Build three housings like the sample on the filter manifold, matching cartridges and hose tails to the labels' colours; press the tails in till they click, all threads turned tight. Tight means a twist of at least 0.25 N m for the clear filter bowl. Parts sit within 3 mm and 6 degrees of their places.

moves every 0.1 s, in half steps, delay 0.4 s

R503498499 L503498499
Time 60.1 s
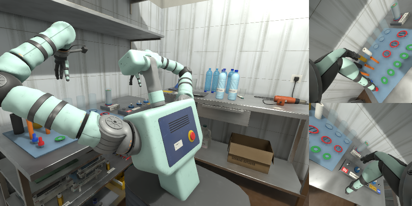C515 R469534499501600500425501567081t513490603i518589604m503590605e554513507 L398518419500600499575500433081t513510603i518411604m503410605e401517344

hold
R501498498 L501498498
R501498498e500490500 L501498498e499496497
Re503482499 Le499490493
R503498499e505478498 L503498497e500486491
R503502499e503478497 Le500486491
Re503474497 L500500500e502482490
Re503470497 Le503478488
Re503466497 Le504476486
Re504464495 Le504474486
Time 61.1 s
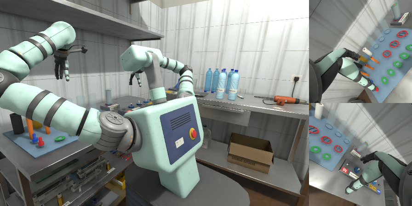C515 R469534499501600500425501567081t513490603i518589604m503590605e556508506 L398518418500600499575500433081t513510603i518411604m503410605e402514342

Re502464495 Le504474486
Re502466496 Le505476489
Re501466498 Le505476489
Re499464497 Le505472489
Re500462496 Le505470489
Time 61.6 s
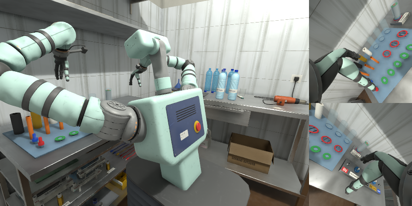C515 R469534499501600500425501567081t513490603i518589604m503590605e558498505 L398518419500600499575500433081t513510603i518411604m503410605e403507337

Re497464497 Le505472489
Re497464497 L503498499e506472492
R501496498e495466496 L503496499e505472493
Re495472498 Le505476493
Re496474498 Le502478495
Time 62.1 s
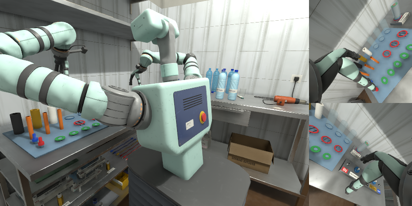C515 R469535499501600500425501567081t513490603i518589604m503590605e559488504 L398518419500600499574500433081t513510603i518411604m503410605e405498333

Re496476498 Le502482496
Re496480498 Le501484498
R503496499e496488500 L501496498e501488498
R503494499e497490501 L501494498e503490499
Re498492499 L503494499
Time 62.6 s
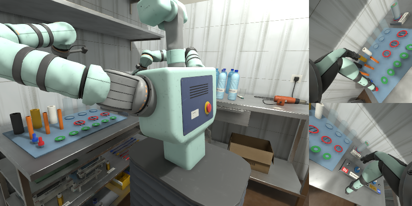C515 R468534499501600500425501567081t513490603i518589604m503590605e558480503 L398518419500600499574500433081t513510603i518411604m503410605e407491331

hold
hold
hold
hold
hold
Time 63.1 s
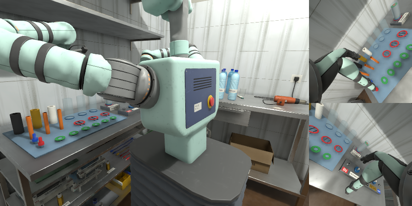C515 R469534499501600500425501567081t513490603i518589604m503590605e558477503 L398518419500600499574499433081t513510603i518411604m503410605e407489330

hold
Li501500500
Lm501500500
Li502500500m502500500
hold
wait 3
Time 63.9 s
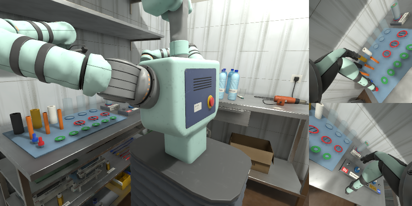C515 R469534499501600500425501567081t513490603i518589604m503590605e558477502 L398518419500600499574500433081t513510603i520411604m505410605e407489330

R504496500 L502500501i500501500
R519490506500506500500 L499514513500508500500t500499500i500503501m500501500
R539484515500512500500 L494530528500516500500t500492502i500506502m500504501
R563476526500520500500 L490550548500524500500t500498501i500502501m500502500
R580468533500526500500 L486568562502530501500t500499501m500503500
R589466537500528500500 L485576568502532501500
R593466537500528500500 L483580569502534501500
R596466536501530498500 L484584565502532501500
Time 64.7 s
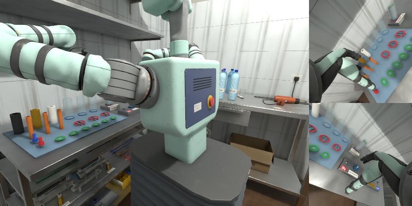C515 R474532502501600500430500571081t513490603i518589604m503590605e566477502 L396523423500600499569499427081t513507604i520415606m505413606e405494334

R596468536501532498500 L485584563502532501500
R596470529501532498500 L484586561502530501500
R598474526501532498500 L485588559502530501500
R602478521501532498500 L485588559502530501500
R605482515501532498500 L485588559502528501500
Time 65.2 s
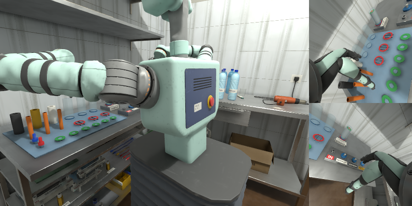C515 R499524512500600500451500587081t513490603i518589604m503590605e588480496 L392545442501600499544499410080t513507604i520414605m505414605e402511349

R605486509501534498500 L487584553501526503500
R605490505501534498500 L488578547503524503500
R605492500501534498500e552538455 L493564532504516502500
R604494498501534498500e549530449 L497544516502508501500
R600496496498532499500e546512439 L498522504
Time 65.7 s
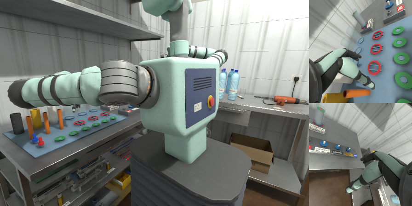C515 R526519518499600500480500598081t513490603i518589604m503590605e607489486 L387570459501600499517499401080t513507604i520414605m505414605e407527366

R595496494499530497500e541502437
R572494495501524498500e527496449
R548496495501516498500e516492463
R523496497e505492483
R505496498501502498500 L500496500500502500500
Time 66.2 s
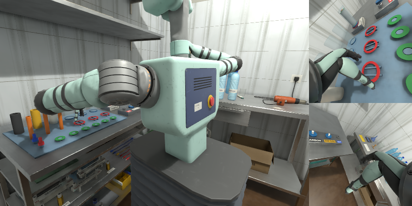C515 R554518519499600499510501599081t513490603i518589604m503590605e621496469 L386583465500600500506500400080t513507604i520414605m505414605e411533374

hold
hold
R502496496
L500496496
R502494495
